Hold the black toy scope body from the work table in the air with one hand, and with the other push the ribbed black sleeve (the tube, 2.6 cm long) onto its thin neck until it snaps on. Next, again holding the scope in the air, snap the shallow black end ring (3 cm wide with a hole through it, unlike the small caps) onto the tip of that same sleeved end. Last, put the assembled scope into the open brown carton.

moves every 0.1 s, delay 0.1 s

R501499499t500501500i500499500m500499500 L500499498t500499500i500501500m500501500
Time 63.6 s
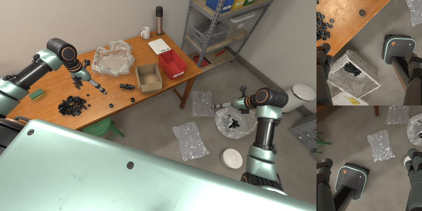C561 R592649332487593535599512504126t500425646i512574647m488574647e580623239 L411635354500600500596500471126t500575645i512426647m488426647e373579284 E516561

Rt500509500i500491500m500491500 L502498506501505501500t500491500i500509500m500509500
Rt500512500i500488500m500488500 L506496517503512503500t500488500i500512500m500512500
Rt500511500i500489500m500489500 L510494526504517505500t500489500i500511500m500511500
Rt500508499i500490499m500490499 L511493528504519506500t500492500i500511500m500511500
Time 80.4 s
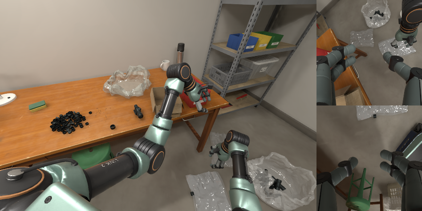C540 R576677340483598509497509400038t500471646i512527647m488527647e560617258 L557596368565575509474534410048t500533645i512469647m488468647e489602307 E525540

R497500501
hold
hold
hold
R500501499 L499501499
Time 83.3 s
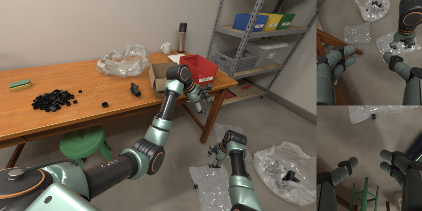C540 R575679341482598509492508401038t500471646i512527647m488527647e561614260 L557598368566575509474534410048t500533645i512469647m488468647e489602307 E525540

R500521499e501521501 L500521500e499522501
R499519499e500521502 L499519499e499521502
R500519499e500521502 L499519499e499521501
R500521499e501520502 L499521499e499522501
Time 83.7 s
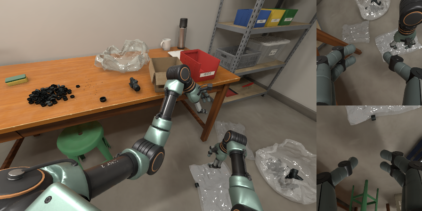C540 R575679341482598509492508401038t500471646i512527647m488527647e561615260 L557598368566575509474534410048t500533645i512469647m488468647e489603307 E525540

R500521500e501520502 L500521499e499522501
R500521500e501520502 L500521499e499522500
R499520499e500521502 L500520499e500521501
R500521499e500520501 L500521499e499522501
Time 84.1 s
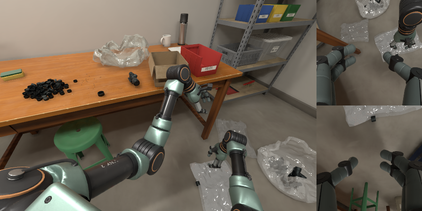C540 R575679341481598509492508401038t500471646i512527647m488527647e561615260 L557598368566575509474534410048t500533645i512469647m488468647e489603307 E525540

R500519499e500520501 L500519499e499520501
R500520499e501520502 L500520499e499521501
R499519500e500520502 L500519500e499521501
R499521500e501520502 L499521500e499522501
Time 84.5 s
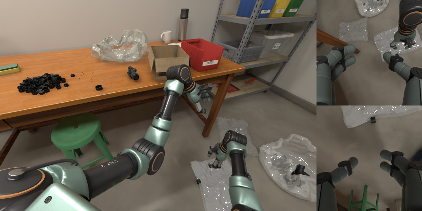C540 R575679341481598509492508401038t500471646i512527647m488527647e561615260 L557598368566575509474534410048t500533645i512469647m488468647e489603307 E525540

R500520500e501521502 L499521499e499522501
R500522499e501521501 L499522499e499523500
R500520499e501520501 L500520499e500521501
R500521499e501520501 L500520499e499521501
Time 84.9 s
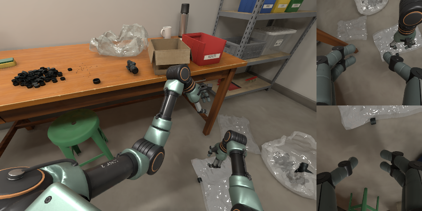C540 R575679341481598509492508401038t500471646i512527647m488527647e561614260 L557598368566575509474534410048t500533645i512469647m488468647e489602307 E525540

R500519500e501520501 L500519500e499521501
R500520499e500521501 L500520499e499521501
R500519499e500521501 L500519499e500521501
R500515499e500520501 L500515499e500519502
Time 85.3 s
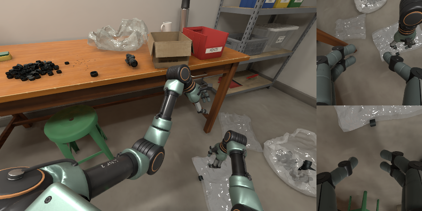C540 R575679341481598509492508401038t500471646i512527647m488527647e561614260 L557598368566575509474534410048t500533645i512469647m488468647e489602307 E525540

R500512500e500518502 L499512500e500516503
R499508500e500512502 L499508500e500511502
R499505500e500506502 L500505499e499507501
L500502499
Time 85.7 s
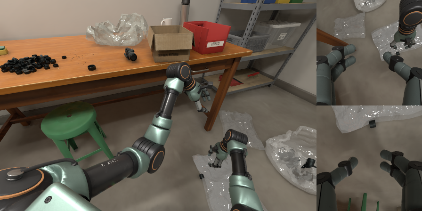C540 R575677341481598509492508401038t500471646i512527647m488527647e561615260 L557596368566575509474534410048t500533645i512469647m488468647e489601308 E525540

hold
hold
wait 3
R500503499e501502501 L500502499e499504501
R500508500e501508501 L500508499e499509501
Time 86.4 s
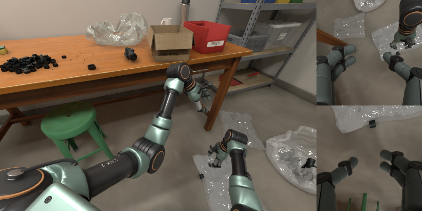C540 R575677341481598509492508401038t500471646i512527647m488527647e560615260 L557596368565575509474534410048t500533645i512469647m488468647e489602308 E525540

R500514500e501514501 L500515499e499516501
R500519500e501518501 L500519500e499520500
R500524499e501520501 L500523500e499523499
R500526499e501520501 L500525499e498524499
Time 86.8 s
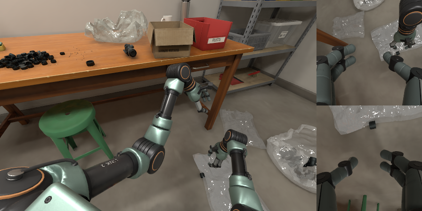C540 R575677341481598509492508401038t500471646i512527647m488527647e561615260 L557597368566575509474534410048t500533645i512469647m488468647e489602308 E525540

R500523499e501520501 L499524499e499523499
R500521500e501520501 L499521499e499522500
R500520500e500521501 L500520500e499522501
R500521500e500521501 L500521500e499522501
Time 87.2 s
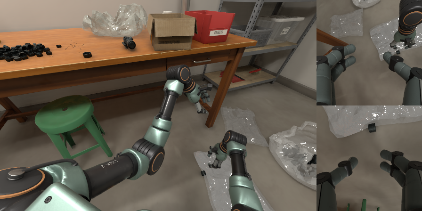C540 R575679341481598509492508401038t500471646i512527647m488527647e561615260 L557598368566575509474534410048t500533645i512469647m488468647e489603307 E525540

R500520499e500521501 L500520500e499522501
R500520499e500521501 L500520499e499522500
R500519500e500520501 L500519499e500521501
R500520500e500520501 L500520499e499522501
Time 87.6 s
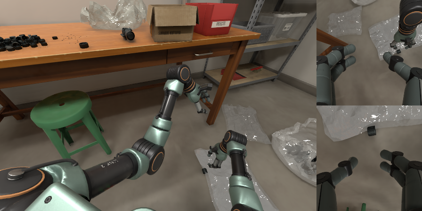C540 R575679341482598509492508401038t500471646i512527647m488527647e561615260 L557598368566575509474534410048t500533645i512469647m488468647e489603307 E525540

R499521500e500521501 L499520500e499522501
R499521499e500521501 L499520500e499522501
R500520499e500521501 L500520500e499522501
R500520500e500521501 L500520499e500522500
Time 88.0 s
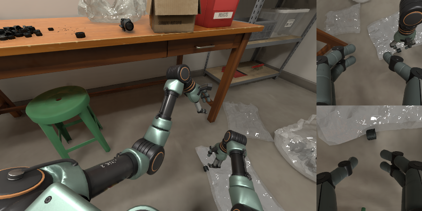C540 R575679341481598509492508401038t500471646i512527647m488527647e561616260 L557598368566575509474534410048t500533645i512469647m488468647e489604307 E525540

R500521500e500521501 L500521499e500522500
R500521500e500521501 L500521499e499522500
R500519500e500521501 L500519500e499521501
R500516499e500522501 L500516500e500520502
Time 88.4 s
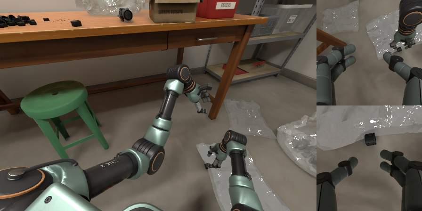C540 R575679341482598509492508401038t500471646i512527647m488527647e561616260 L557598368566575509474534410048t500533645i512469647m488468647e489604307 E525540

R500510500e499517501 L500510500e500514503
L500505499
hold
hold
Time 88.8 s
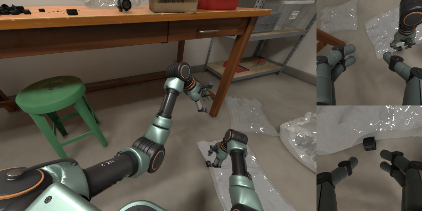C540 R575677341481598509492508401038t500471646i512527647m488527647e561615260 L557596368565575509474534410048t500533645i512469647m488468647e489602308 E525540

hold
hold
R499515500499500499500
R497529500499501499500
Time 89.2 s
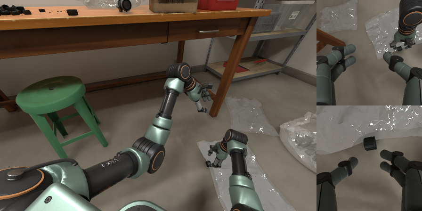C540 R575677341481598509492508401038t500471646i512527647m488527647e561615260 L557596368566575509474534410048t500533645i512469647m488468647e489602308 E525540

R497532500
R499522500
R500514500
R500509499
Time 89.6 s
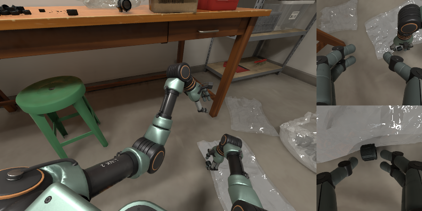C540 R575688341482598508491507401038t500471646i512527647m488527647e562613262 L557597368565575509474534410048t500533645i512469647m488468647e489602308 E525540

hold
R500500500
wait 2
R500499500
Rt500509500i500493500
Rt500507501i500495501
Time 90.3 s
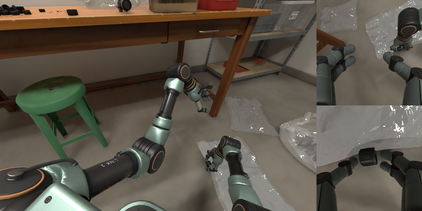C540 R575691341482598509491507401038t500471646i512527647m488527647e563613263 L557597368566575509474534410048t500533645i512469647m488468647e489602308 E525540

Rt500507501i500495501
Rt500508500i500495501
Rt500509499i500493500
Ri500493499
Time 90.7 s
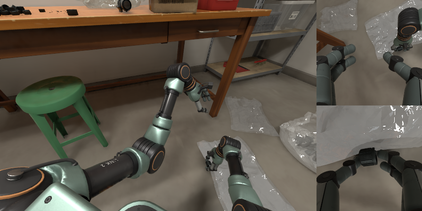C540 R575691341482598509491507401027t500480647i512521648m488527647e563613263 L557597368565575509474534410048t500533645i512469647m488468647e489602308 E525540

Ri500492499
hold
Rt500501500
hold
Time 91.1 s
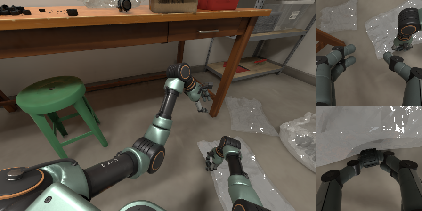C540 R575691341482598509491507401016t500487646i512513647m488527647e563613263 L557597368565575509474534410048t500533645i512469647m488468647e489602308 E525540

hold
hold
hold
hold
R500499501
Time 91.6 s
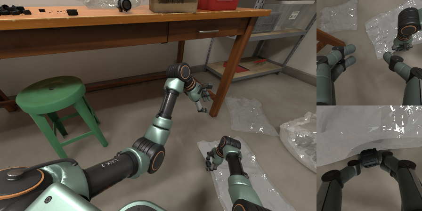C540 R575691341482598509491507401015t500487646i512511647m488527647e563613263 L557597368565575509474534410048t500533645i512469647m488468647e489602308 E525540

hold
hold
hold
R499485503501499500500
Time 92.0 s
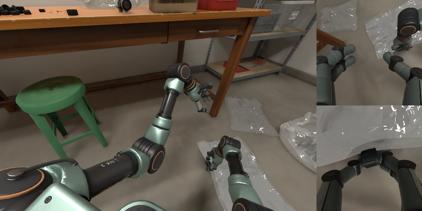C540 R575691342482598509491507401015t500487646i512511647m488527647e563612263 L557597368565575509474534410048t500533645i512469647m488468647e489602308 E525540

R499470508502499500500
R500458516505496501500
R502457521508492502500
R503460523511490502500
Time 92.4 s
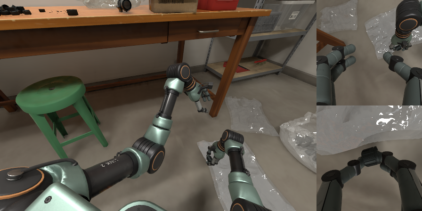C540 R575679346481597512495512401015t500487646i512511647m488527647e562612263 L557597368566575509474534410048t500533645i512469647m488468647e489602308 E525540

R504463525514488502500
R504467524514488502500
R504467524515488502500
R502467522515488502500
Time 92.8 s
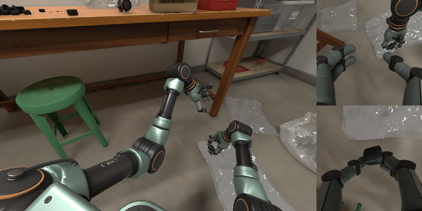C540 R576664356476593527511530405015t500487646i512511647m488527647e564610265 L557597368565575509474534410048t500533645i512469647m488468647e489602308 E525540

R501468519514488502500
R499466514514488502500
R497467509514488503500
R495468505514488503500
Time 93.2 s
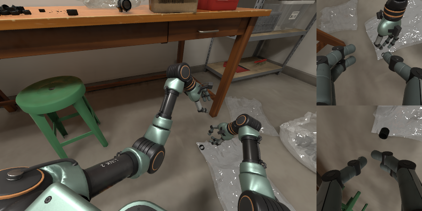C540 R576651364468586540525548416014t500487646i512511647m488527647e567608266 L557597368566575509474534410048t500533645i512469647m488468647e489602308 E525540

R495466503515487503500
R494467502514488502500
R494467503514488502500
R493466503514488503500
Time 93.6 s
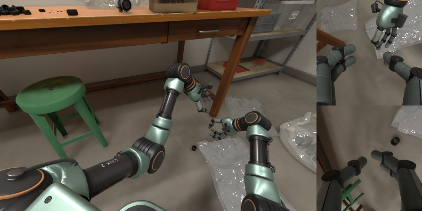C540 R574637366457576550537565433014t500487646i512511647m488527647e569609264 L557597368566575509474534410048t500533645i512469647m488468647e489602308 E525540

R494465503515488503500
R494466503514488502500
R494465503515487502500 L500498500500501499500
R493466503514487503500 L500497501500502498500
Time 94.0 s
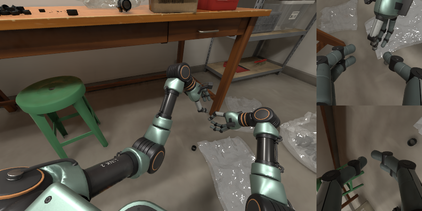C540 R571623367446563556545577455014t500487646i512511647m488527647e572609264 L557597368566575509474534410048t500533645i512469647m488468647e489602308 E525540

R494467503514488503500 L500497503500502498500
R494467503514488502500 L501496504500503497500
R494468503514488502500 L501495504500503496500
R495472503511490502500 L501495504500503496500
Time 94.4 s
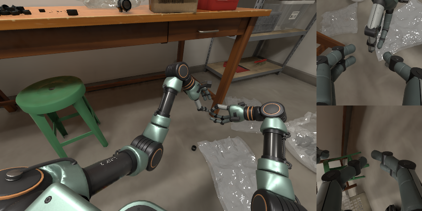C540 R568609369434550556548585480014t500487646i512511647m488527647e575605266 L557595369569572506472535411048t500533645i512469647m488468647e488601310 E525540

R496479502508493502500 L501496503501503496500
R498489500505496501500 L501497502
R499496500
hold
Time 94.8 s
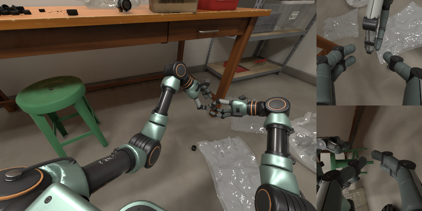C540 R567602369429543555548588493014t500487646i512511647m488527647e578602268 L558594370572570505470537412048t500533645i512469647m488468647e486601311 E525540

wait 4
L500500500
hold
hold
hold
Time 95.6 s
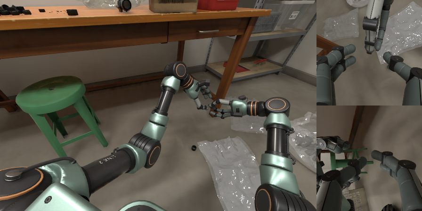C540 R567602369428543555548588493014t500487646i512511647m488527647e578602268 L558595371572570505471536412048t500533645i512469647m488468647e486601311 E525540

R517496491t500492500i500508500m500492500 L497508500499498501500
R534493483t500484500i500516500m500501500 L494520500497496502500
R545491479t500483500i500518500m500504500 L491535501495493502500
R541491481 L489545501494491503500
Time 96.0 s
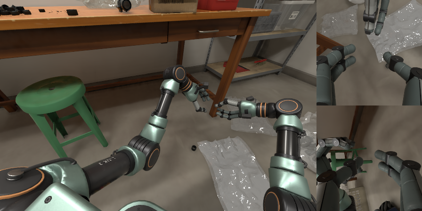C540 R575601365429543555548588493028t500477646i512520647m488524647e582602266 L556600371570571506473534410048t500533645i512469647m488468647e485603310 E525540

R534493484 L491553503493490503500
R523496489 L497553505492489503500
R511497494 L504552507492488503500
L508552506492488503500
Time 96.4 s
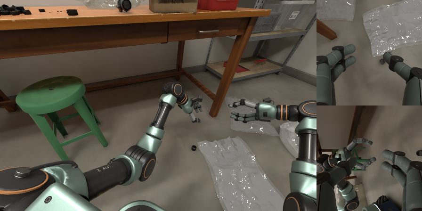C540 R588599359428543555548588493043t500469646i512530647m488530647e591600262 L554622373566575508486522404048t500533645i512469647m488468647e481610305 E525540

L509551505492488503500
L507553502492488503500
L505553499493489504500
L504553496494490504500
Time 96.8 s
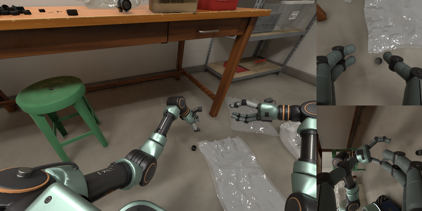C540 R588599359429543555548588493044t500469646i512530647m488530647e592600262 L557644374561579509502511401048t500533645i512469647m488468647e482612302 E525540

L503552494495490504500
L501553491495490504500
L499549489496492504500
L499545488496493504500
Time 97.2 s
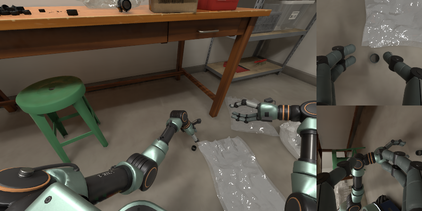C540 R588599359429543555548588493044t500469646i512530647m488530647e592600262 L558666372555583511515503401048t500533645i512469647m488468647e483614299 E525540

L499533489497495503500
L499518493499497502500
L499507497
L500502499500499500500
